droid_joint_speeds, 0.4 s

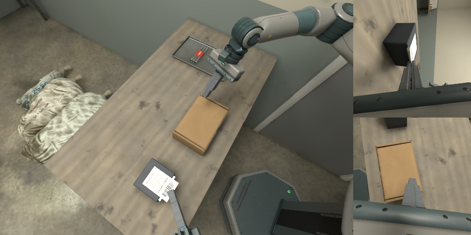R joints 98 34 -92 86 -76 69 -19, 710 -99 1024, 14 40 -91, 94 -33 0, 0. L joints 23 73 -41 122 -148 11 136, 620 292 947, 78 -57 -25, 31 0 95, 0. Torso joints 672. Base. Camera 609 296 1607, 22 -37 -90, -84 -55 2

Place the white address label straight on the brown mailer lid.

[0.00, 0.00, 0.00, 0.00, 0.00, 0.00, 0.00, 1.00, 0.08, 0.11, 0.07, 0.12, 0.26, 0.10, -0.09, 1.00, -0.002, 0.000, 0.000, 0.000]
